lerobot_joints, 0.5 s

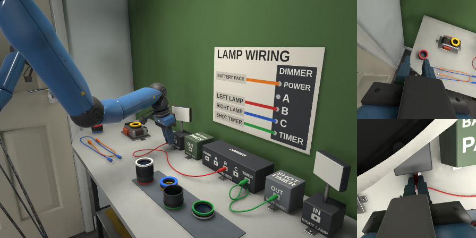R joints 0 20 77 -4 -85 20, 610 -234 46, 22 -8 -97, -34 -94 0, 11. L joints 29 0 137 28 -98 -26, 482 317 276, 70 -14 -70, -20 -98 0, 30. Torso joints 721. Base. Camera -183 -865 448, 77 57 -29, 59 -81 -2
{"right_j1.pos": 0.2, "right_j2.pos": 20.3, "right_j3.pos": 77.2, "right_j4.pos": -4.4, "right_j5.pos": -84.6, "right_j6.pos": 19.8, "right_grip.pos": 11, "left_j1.pos": 28.5, "left_j2.pos": 0.2, "left_j3.pos": 137.3, "left_j4.pos": 27.8, "left_j5.pos": -98.3, "left_j6.pos": -26.0, "left_grip.pos": 32, "t1.pos": 721.3, "forward.pos": 0.0, "left.pos": 0.0, "turn_left.pos": 0.0}

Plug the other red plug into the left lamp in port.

{"right_j1.pos": 0.8, "right_j2.pos": 22.7, "right_j3.pos": 73.3, "right_j4.pos": -4.3, "right_j5.pos": -83.0, "right_j6.pos": 19.3, "right_grip.pos": 0, "left_j1.pos": 28.1, "left_j2.pos": 0.4, "left_j3.pos": 137.0, "left_j4.pos": 27.5, "left_j5.pos": -98.2, "left_j6.pos": -25.8, "left_grip.pos": 32, "t1.pos": 721.2, "forward.pos": -0.2, "left.pos": 0.1, "turn_left.pos": 0.0}
